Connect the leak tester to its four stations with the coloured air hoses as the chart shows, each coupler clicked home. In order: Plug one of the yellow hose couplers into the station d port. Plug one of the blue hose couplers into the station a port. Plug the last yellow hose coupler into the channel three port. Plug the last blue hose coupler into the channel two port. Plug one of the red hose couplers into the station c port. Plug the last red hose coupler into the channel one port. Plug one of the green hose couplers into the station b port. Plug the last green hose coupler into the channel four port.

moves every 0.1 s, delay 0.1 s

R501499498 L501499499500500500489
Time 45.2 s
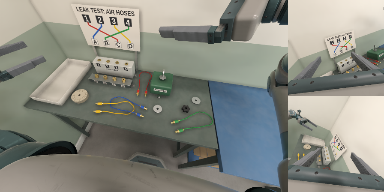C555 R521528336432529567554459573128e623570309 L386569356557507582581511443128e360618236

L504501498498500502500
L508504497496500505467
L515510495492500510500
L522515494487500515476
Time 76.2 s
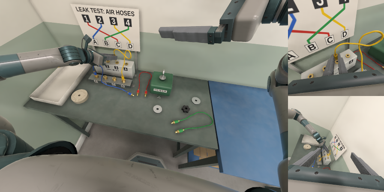C555 R521528335432529567554459573128e623569308 L456610401551551570580501440014e353562305

hold
hold
hold
hold
hold
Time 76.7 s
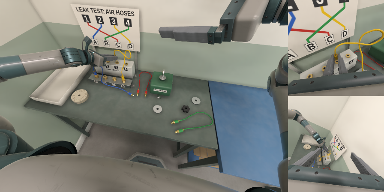C555 R521528335432529567554459573128e622569308 L456610402551550570580501441014e353562305

L501501499
L502506499499500500500
L502512500
L501516500
L501517499
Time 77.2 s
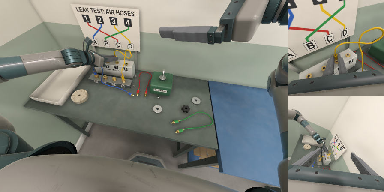C555 R521528335432529567554459573128e622569308 L456613402551551569580500441014e354564306

L500517498499500501500
L500519498
L500519498497500502500
L500518498496500502500
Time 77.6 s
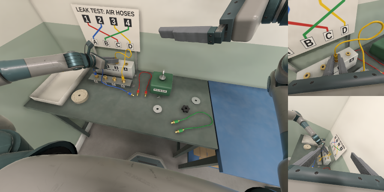C555 R521528335432529567554459573128e622570309 L456615403552549570580501440014e354566307

L500517498495500503500
L499516497
L499517497
hold
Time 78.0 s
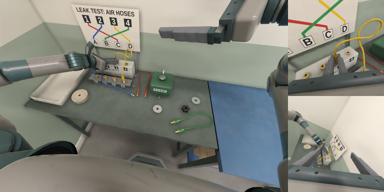C555 R521528336432529567554459573128e622570309 L456616403551550570580501440014e354566307

hold
L499511497
L499505497495500502520
L499504497
hold
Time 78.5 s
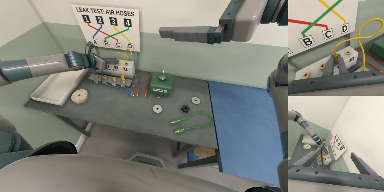C555 R521528336432529567554459573128e622570308 L456618402551553568580500440034e354565307

L501495498499500501500
L500495496
L497491493
L493485488
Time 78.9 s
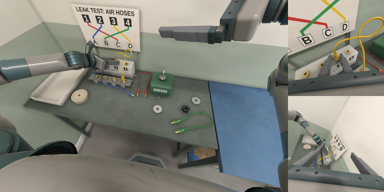C555 R521528335432529567554459573128e622569308 L456617401550554568580500440034e354564306

L489476478496498498500
L488470468491496496500
L492474464483493492500
L499483463475491490500
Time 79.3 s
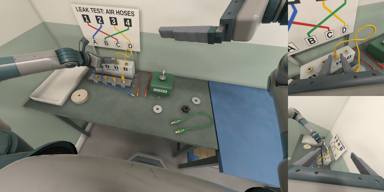C555 R521528335432529567554459573128e623569308 L452610394550557566582493444034e350560300

L507494467470488488500
L512501470468486488500
L515505473467485489500e510495518
L516508474467484490500e511496520
